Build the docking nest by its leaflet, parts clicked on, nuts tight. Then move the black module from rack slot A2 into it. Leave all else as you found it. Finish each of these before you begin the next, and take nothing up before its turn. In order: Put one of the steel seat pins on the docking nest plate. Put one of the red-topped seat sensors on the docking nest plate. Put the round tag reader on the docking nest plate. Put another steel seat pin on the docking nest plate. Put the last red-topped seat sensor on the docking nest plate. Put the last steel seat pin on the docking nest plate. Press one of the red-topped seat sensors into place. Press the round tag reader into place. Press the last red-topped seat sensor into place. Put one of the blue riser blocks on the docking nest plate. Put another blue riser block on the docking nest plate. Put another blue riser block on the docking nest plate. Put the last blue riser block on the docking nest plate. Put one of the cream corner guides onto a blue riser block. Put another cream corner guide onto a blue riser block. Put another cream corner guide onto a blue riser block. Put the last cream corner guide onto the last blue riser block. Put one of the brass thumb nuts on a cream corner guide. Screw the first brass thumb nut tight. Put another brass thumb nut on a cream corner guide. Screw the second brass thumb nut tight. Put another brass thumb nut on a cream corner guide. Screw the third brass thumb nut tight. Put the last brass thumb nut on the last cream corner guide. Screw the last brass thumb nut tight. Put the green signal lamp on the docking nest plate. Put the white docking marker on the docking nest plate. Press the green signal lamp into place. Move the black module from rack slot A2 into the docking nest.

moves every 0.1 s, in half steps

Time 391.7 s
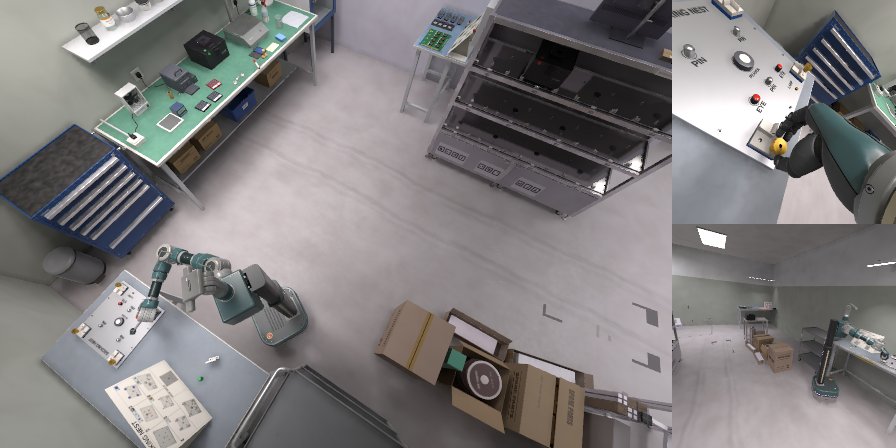C566 R239919294500600501413500550031t511523624i525568625m507569625r490542557l478541552e277863362

Rt504491500i499510500m499510500l500499504
Rt502496500m499504500l500499503
Rr500500502l500500502
Rt501501500r500500502
R503498500r500500502l501500502
Rr500500502
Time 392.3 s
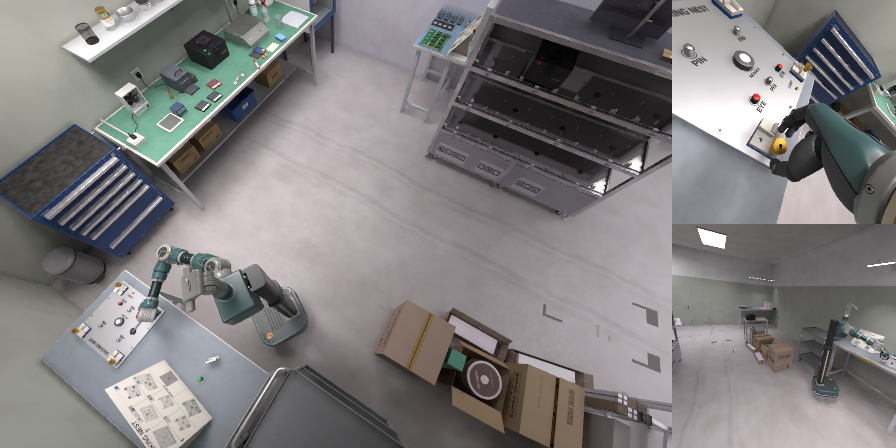C566 R239919294500600501413500550044t515517624i524576625m506576625r490541564l479539558e276863362

Rr500500502l500500502
hold
R503498500500488500500l500500501
R503498500500466500500
R503498500500442500500
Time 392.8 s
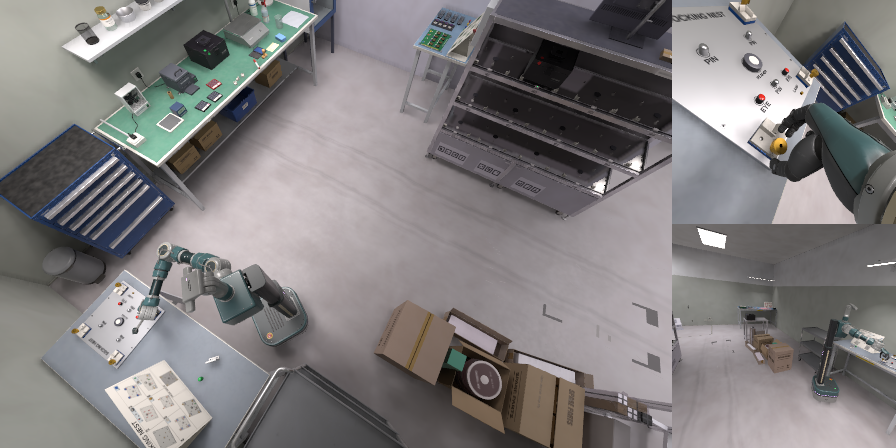C566 R239919294500600501407500536044t515517624i524576625m506576625r490541566l478539559e277862364

R503498500499422501500
R503500500499408499500
R504500501499400499500e532472578
R503498500497396500500
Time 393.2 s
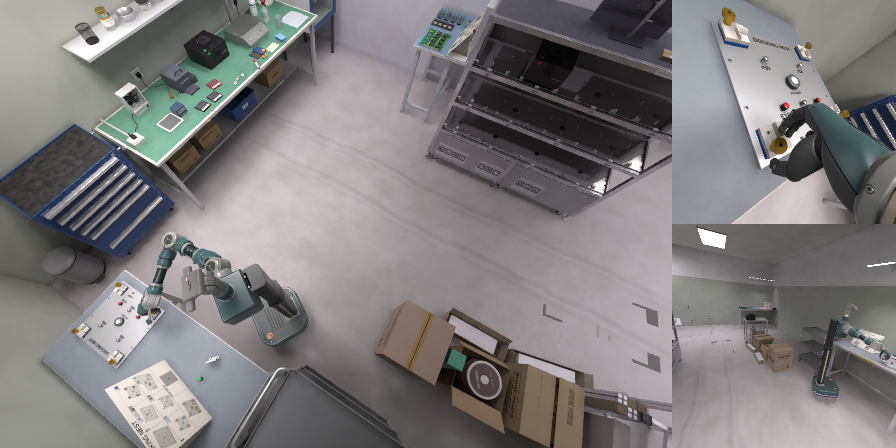C566 R240919294501600501404501473044t515517624i524576625m506576625r490541566l478539559e282858378

R504496498497396500500
R503498500499402501500e519468539
R501498499497414500500
R500496500497424500500
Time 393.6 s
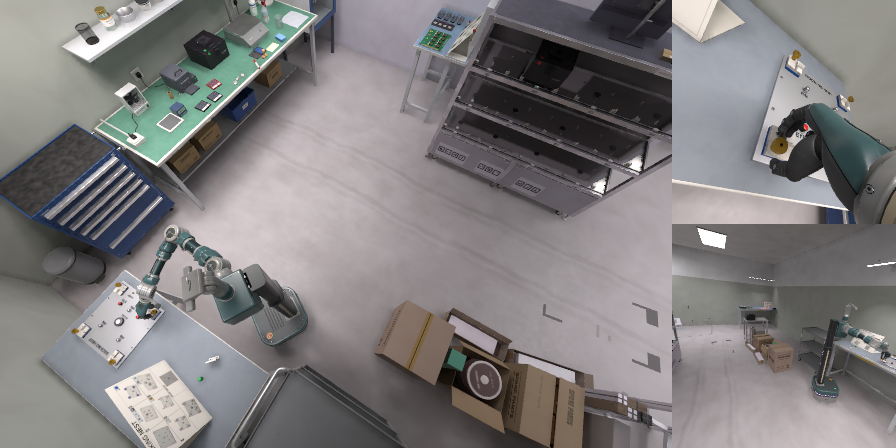C566 R240919294500600501435501424044t515517624i524576625m506576625r490541566l478539559e286853386

R500498500497428500500
R500498500497428500500
R501498499497426500500
R503498497500418500500
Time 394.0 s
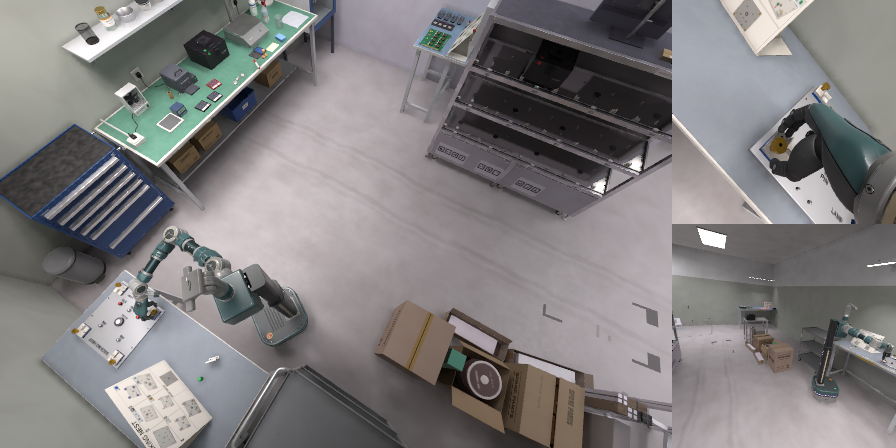C566 R239919294500600500480500402044t515517624i524576625m506576625r490541566l478539559e285853384

R504498498500406500500
R505500497500402500500
R505498497500404500500
R504498498500416500500
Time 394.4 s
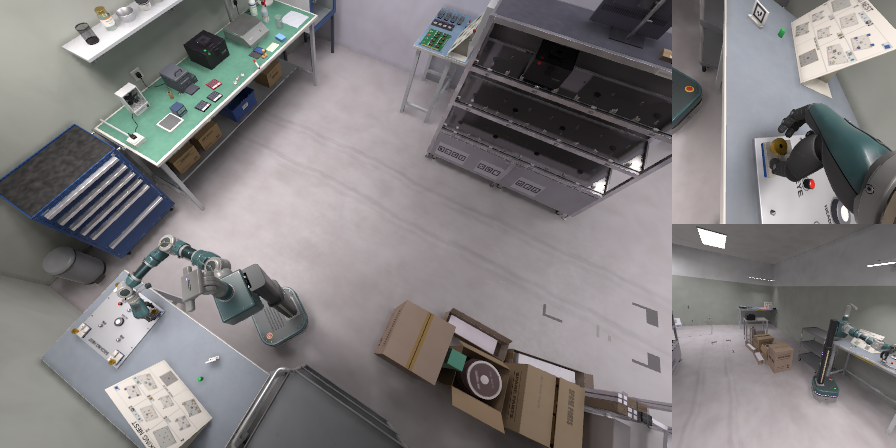C566 R240919293500600500550500413044t515517624i524576625m506576625r490541566l478539559e279858373

R504498498500432500500
R503498500500456500500
R503498500
hold
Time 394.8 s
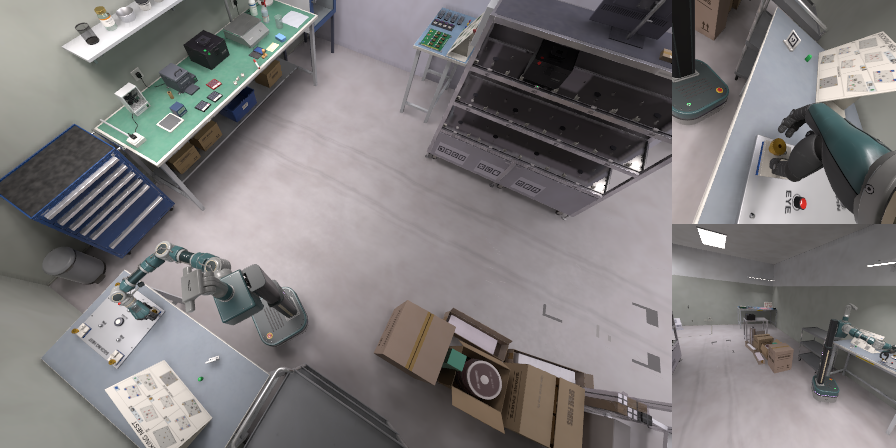C566 R240919293500600499571499429044t515517624i524576625m506576625r490541566l478539559e276859364

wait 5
R503500500
hold
hold
hold
Rt500503500i500497500m500497500
Rt500505500i500495500m500495500
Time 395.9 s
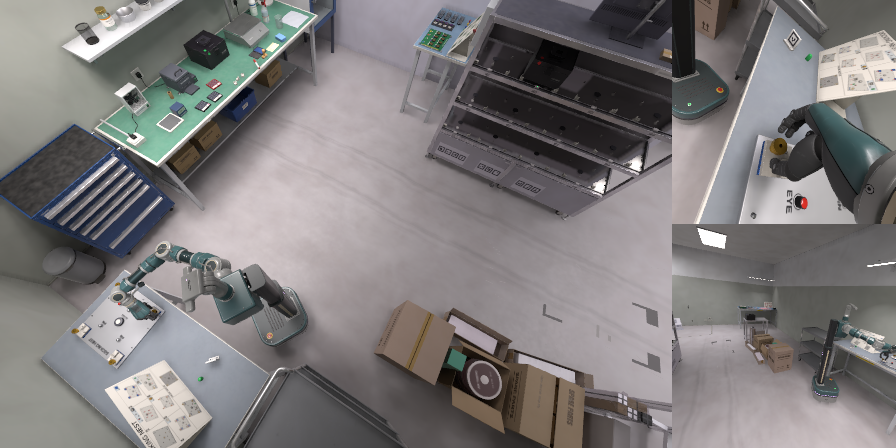C566 R240919293500600499570500429041t515519624i524574625m506575625r490541566l478539559e276859364

Rm500495500
Rt500504500i500495500m500495500
Ri500495500m500495500
Rt500503500i500495500m500495500
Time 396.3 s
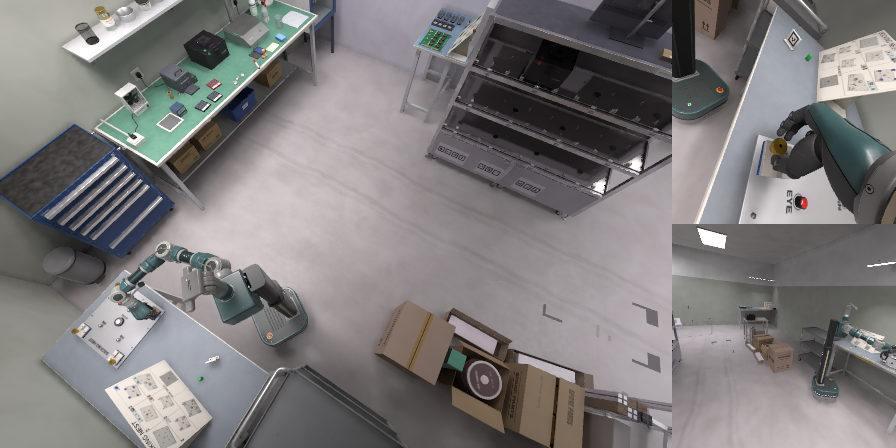C566 R240919293500600499570500429030t515523624i524568625m506568625r490541566l478539559e276859364

Rt500503500i500495500m500495500
Rt500503500i500495500m500495500
Rt500503500i500495500m500495500
Rt500504500i500497500m500495500
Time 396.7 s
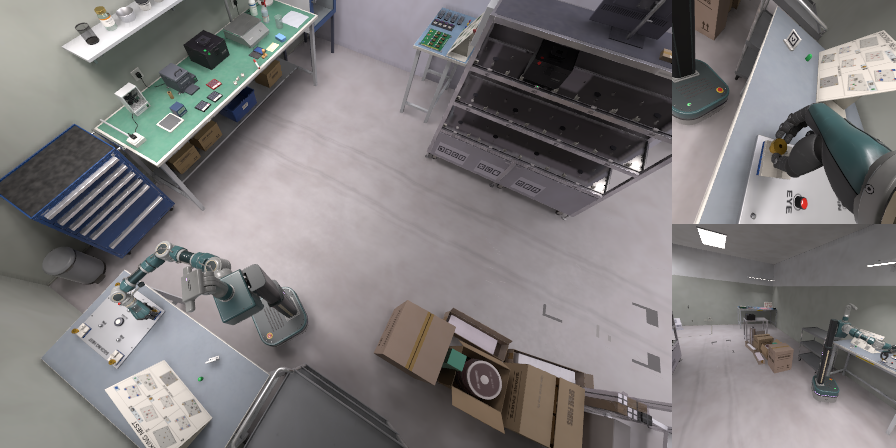C566 R240919293500600499570500429022t515526624i524563626m506563626r490541566l478539559e276859364

Ri500501500m500499500
Rt500507498i499495498m500496498
Rt502521493i498488496m499490495r500500498l501500498
Rt503525491i498485495m499487494r500500497
Rl501501497
Rt503525491i497485495m500487494r500500497
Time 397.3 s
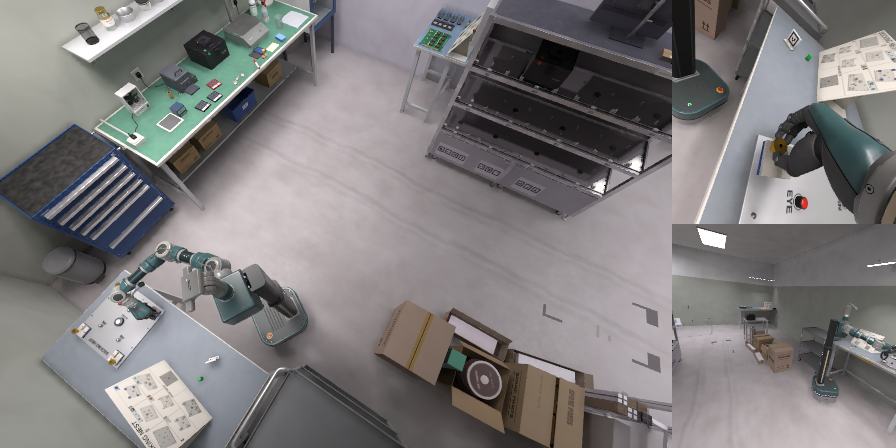C566 R240919293500600499570500429017t515529624i525562625m505561625r490541563l479540556e276859364

Rr500500497l501500498
Rt503526491i497485495l500500498
Rt503527490i497484494m500486494r500500497l500500498
Rt503528489l500500498
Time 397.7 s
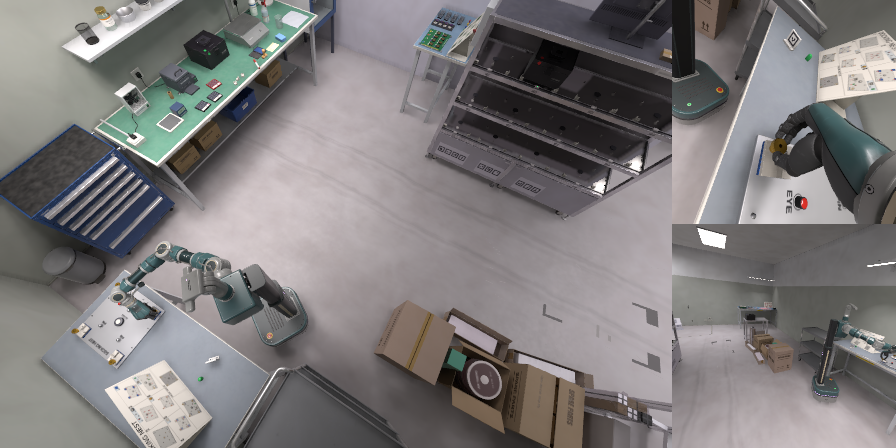C566 R240919293500600499570499429018t515529624i524562625m507561625r490540560l479540554e276859364

R503498500500516500500t504529489i497483494r500501497l500501498
R503500500501542501500t504531487i497482493m499485492l500501498e512492538
R503500500501570501500t504533486m498484492r500501498l500501498
R501500501500590500500t505530488i498484494m498485493r500501498
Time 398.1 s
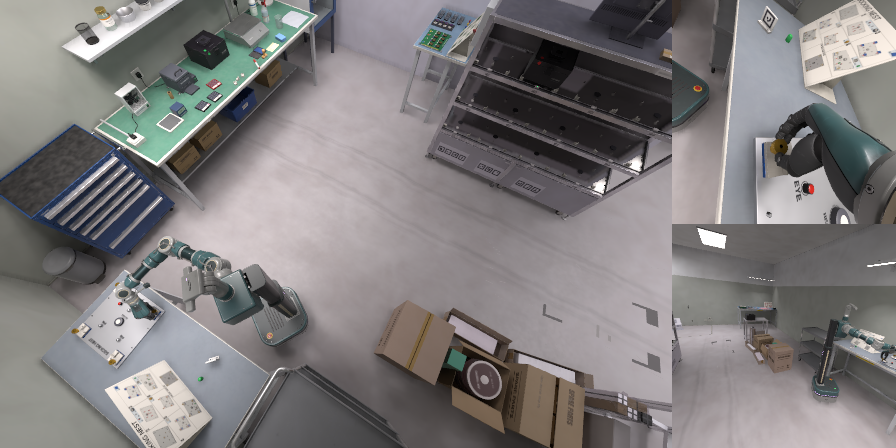C566 R240919293500600500543500410016t509530623i523560625m506562625r490541557l478541551e279858371

R500498500499588501500t510533486i498484493m498483491
R499498499499572501500t514534485i497484493m499481490r500501499
R499496499499546501500t518533485i496485494m499479489
R499496499i497486495
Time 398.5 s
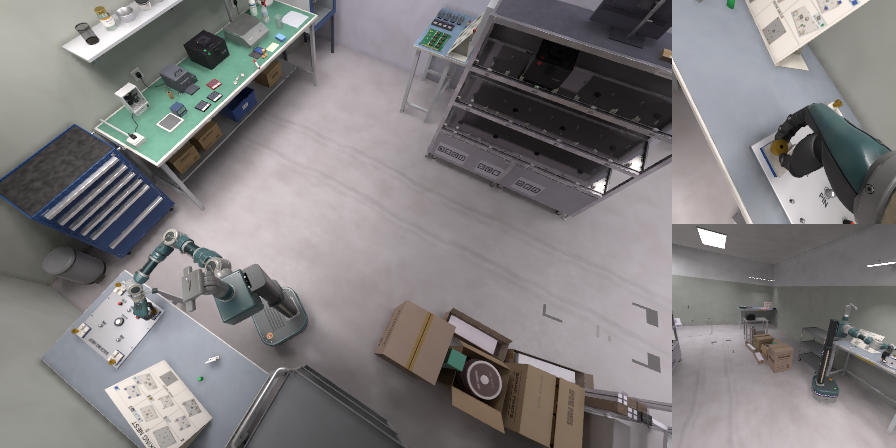C566 R240919293500600499502499400014t504531622i524558624m510562625r490542556l478541551e284856381

Rt521533485i497485494r499501500
hold
Rt522534485m494478489
R503498500501506501500t523534484m494478488
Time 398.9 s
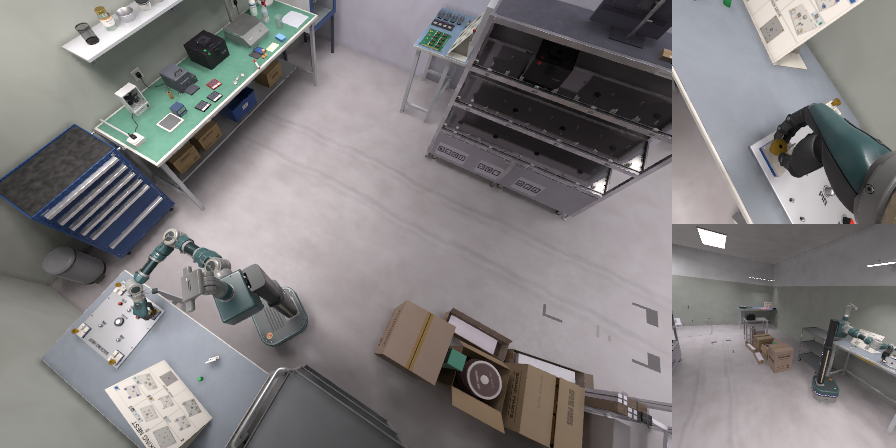C566 R239919293500600499501499400013t506531622i526559625m505559624r489543556l478541551e284856382

R503498500501520501500t524534484i495484493m497479489e503488508
R503498500500534500500i494482492m502488494
R504498501500548500500t523534483i494481491m504491496
R507498498500552500500t522532484i493479491m504495498
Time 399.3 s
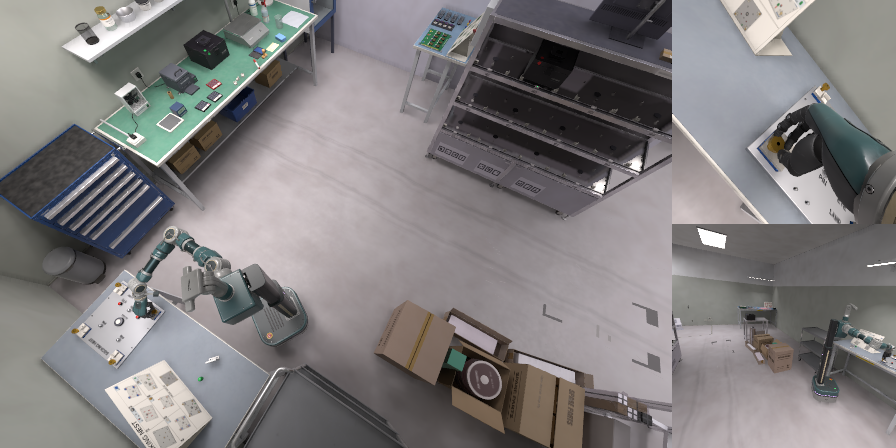C566 R238919294499600499476499403007t509535622i528563626m504551621r489543556l478541551e285854384

R512498495501546499500t521530485i492473488
R515498495501534499500t510531487i492476492m500489496
R515502495501518499500
hold
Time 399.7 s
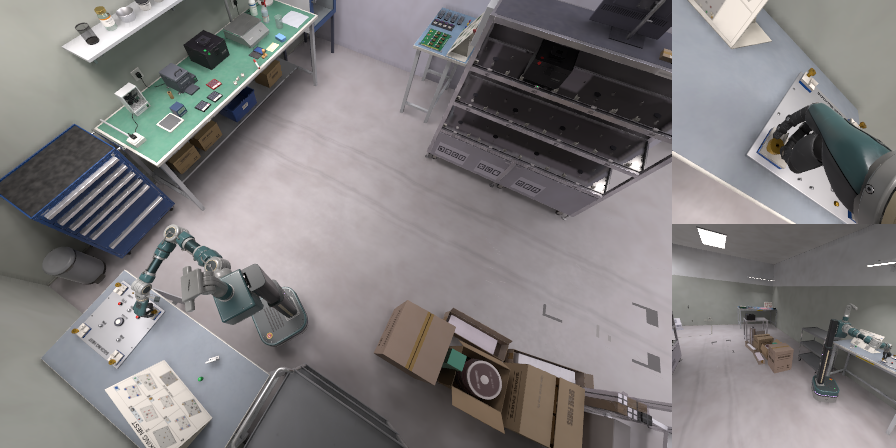C566 R238918294499600500458499409000t507541621i527560626m502550622r489543556l478541551e286852386

Rt511527487i492476490m503488494
Rt512528486
Rt511528487i492477491m502487493
Rt510519491i492480492m500491494r500500501l500500501
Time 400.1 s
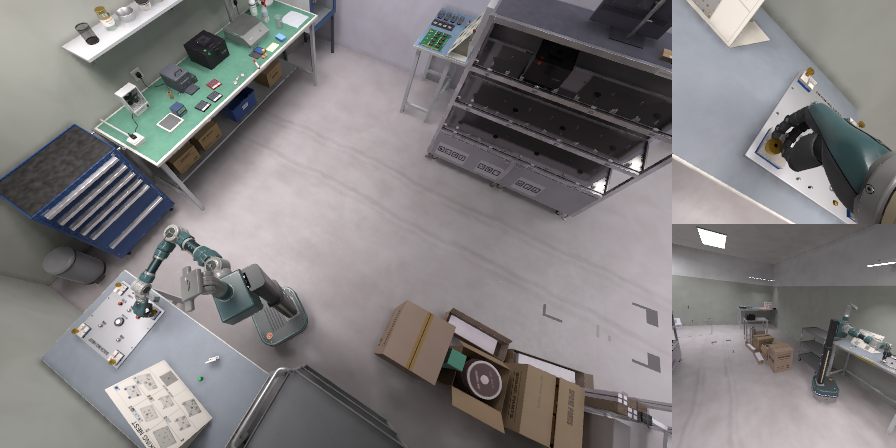C566 R237918294499600500457499410000t508545620i531558626m506551623r489543556l478541551e286852386

Rt508500500i493495497m501506500r500499502l501499503
Rt507478505i494514500m501517502r500498505l501498507
Rt506472505i497516500m503519502r500498508l500499504
Rt508469505i499517499m501519501l500499502
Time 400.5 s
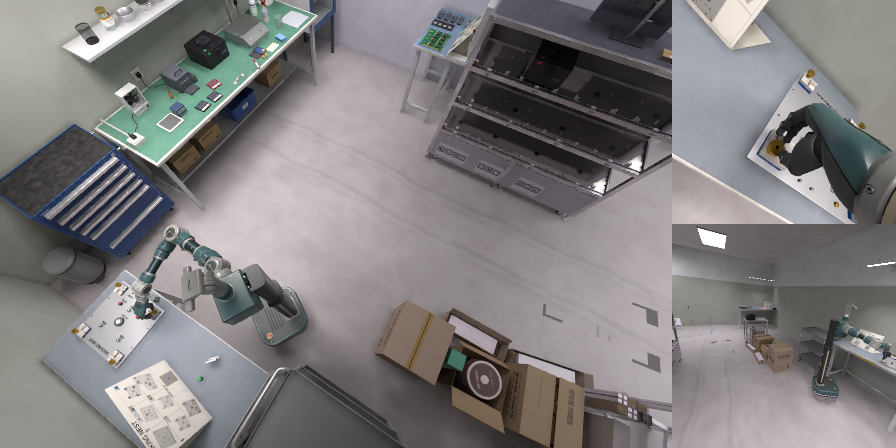C566 R239918293499600500458499409026t509528623i525572626m506568625r490541563l478540556e286852386

Rt512472502i499508499r500499505l500500502
Rt506489500r500500502
Rt502501500
Rt498506500i500499500l501500501
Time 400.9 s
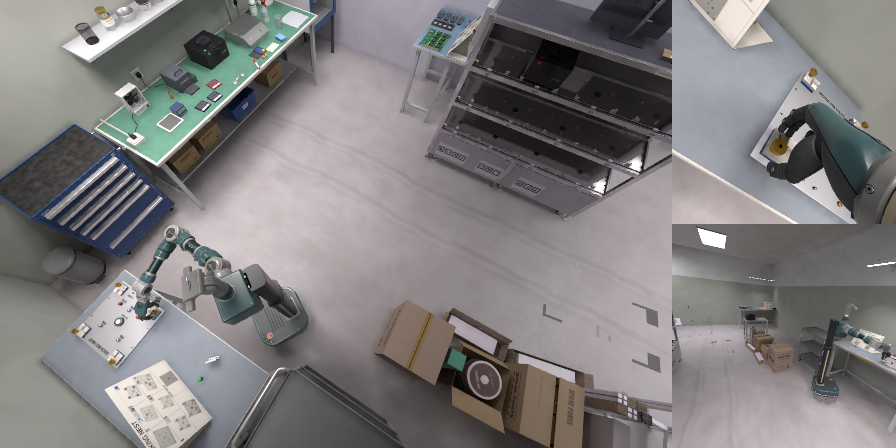C566 R239919293500600500458500409049t517513624i524577625m506576625r490540566l478540558e286853386

Rl501500501
hold
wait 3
R505482497
R510458492500498500500
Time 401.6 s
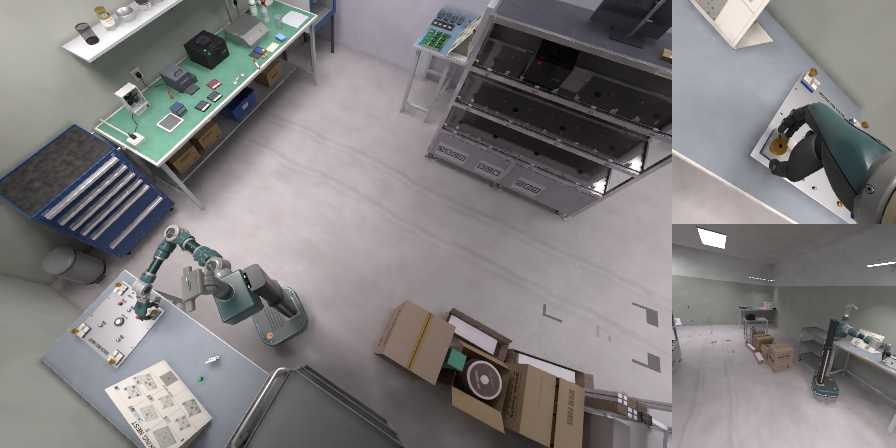C566 R239918293500600500458500409045t515517624i524576625m506577625r490540566l479540559e286853386

R530448473
R557458446500496500500
R579476421500494500500e478498467
R589488407500494500500e471498452
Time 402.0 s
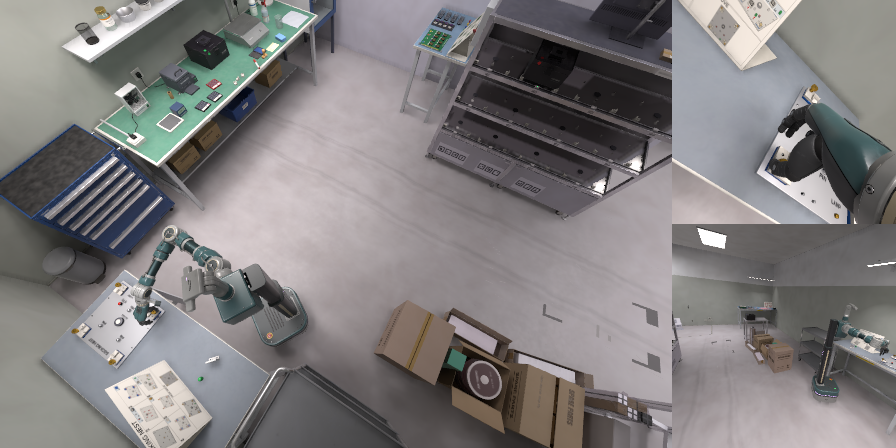C566 R247910286500600500460500408045t515517624i524576625m506577625r490540566l479540559e284851383

R594496404500494500500
R597498404
R598500406500496500500
R597500407500494500500
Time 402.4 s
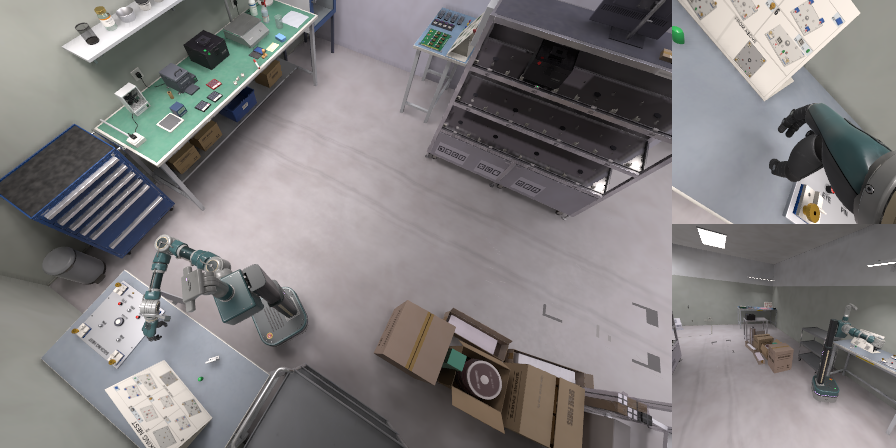C566 R267910265500600500463500407045t515517624i524576625m506577625r490540566l479540559e277853369

R596498406500494500500e474518404
R594498404500494500500e477514396
R597498404e483514390
R596500406500496500500e491516384
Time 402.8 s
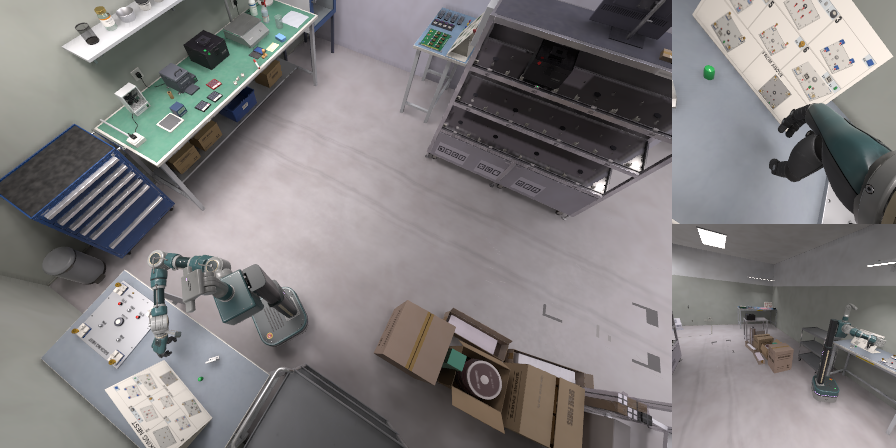C566 R286910245500600500467500406045t515517624i524576625m506577625r490540566l479540559e272857348

R596500406500494500500e499518384
R594498407499494501500e510516378
R594498407499494501500e518514382
R594500407e528512380
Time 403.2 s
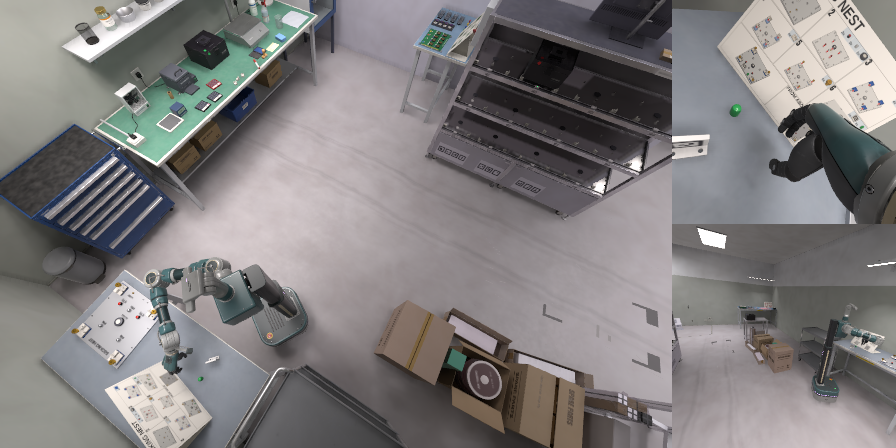C566 R304910226500600500470500404045t515517624i524576625m506577625r490540566l479540559e274860323

R591504410500496500500e535514386
R586510416500496500500e540514396
R566522438500496500500
R541536464499496501500
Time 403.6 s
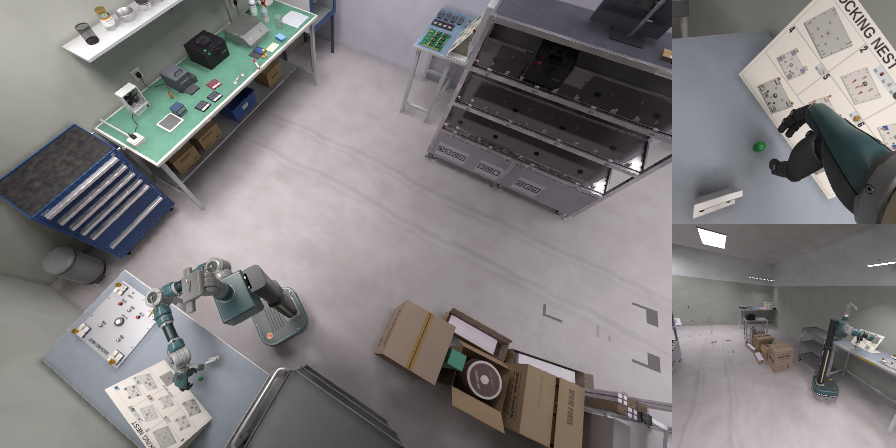C566 R319911210500600501473501404045t515517624i524576625m506577625r490540566l479540559e281862302

R518536483
R507520495
hold
hold
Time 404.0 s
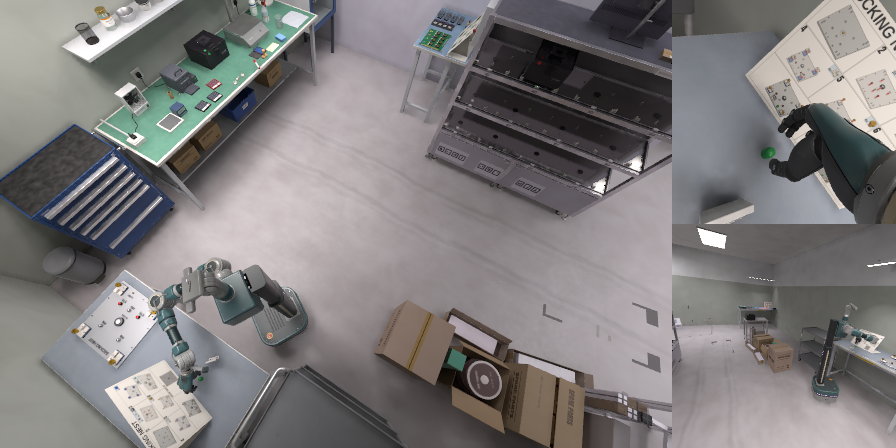C566 R322917207499600500474500403045t515517624i524576625m506577625r490540566l479540559e283865300

hold
R497520503t500503500i500498500m500498500
R495542503t500508499i499496499m500496499r500500499
R495556503t500501500i500499500m500498500r501500500
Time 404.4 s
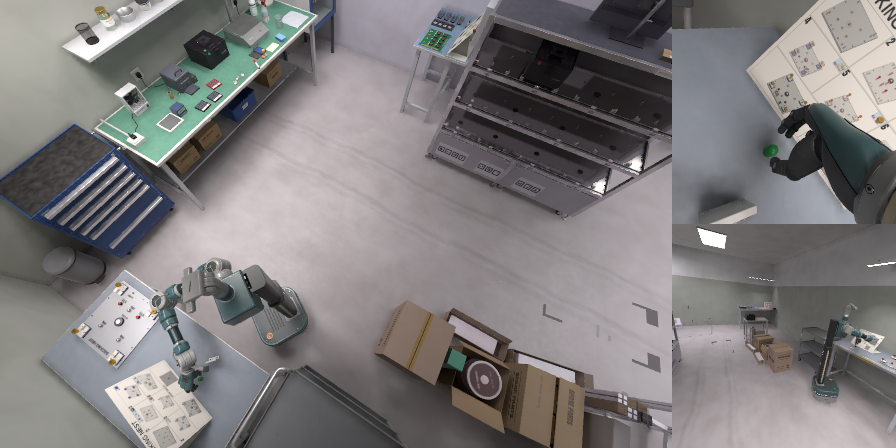C566 R321922207499600500474500403038t515521624i523573625m506574625r490540566l479540559e283868301

R497552503t500508499i500496499m500496499r500500499
R501542501t500498501i500501501m500501501r500500501e505518507
R501530501
R503516500
